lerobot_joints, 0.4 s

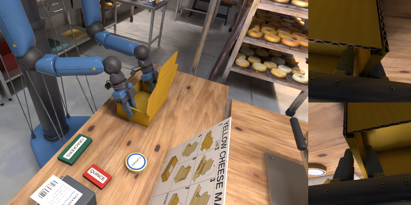R joints -19 0 100 -11 -75 24, 520 -108 57, 46 -4 -89, 7 100 0, 26. L joints -13 3 92 -6 -68 9, 548 128 28, 46 -1 -89, 8 100 3, 26. Torso joints 735. Base. Camera 770 -690 643, -20 75 -63, 93 36 13
{"right_j1.pos": -19.0, "right_j2.pos": -0.3, "right_j3.pos": 100.3, "right_j4.pos": -11.0, "right_j5.pos": -74.5, "right_j6.pos": 23.7, "right_grip.pos": 28, "left_j1.pos": -13.3, "left_j2.pos": 2.7, "left_j3.pos": 91.8, "left_j4.pos": -6.0, "left_j5.pos": -67.6, "left_j6.pos": 9.4, "left_grip.pos": 27, "t1.pos": 735.3, "forward.pos": 0.0, "left.pos": 0.0, "turn_left.pos": 0.0}

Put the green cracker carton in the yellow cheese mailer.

{"right_j1.pos": -18.3, "right_j2.pos": -1.6, "right_j3.pos": 109.8, "right_j4.pos": -10.6, "right_j5.pos": -83.6, "right_j6.pos": 25.6, "right_grip.pos": 28, "left_j1.pos": -12.8, "left_j2.pos": 0.6, "left_j3.pos": 99.9, "left_j4.pos": -4.0, "left_j5.pos": -73.0, "left_j6.pos": 8.7, "left_grip.pos": 27, "t1.pos": 735.8, "forward.pos": -0.1, "left.pos": 0.0, "turn_left.pos": 0.0}
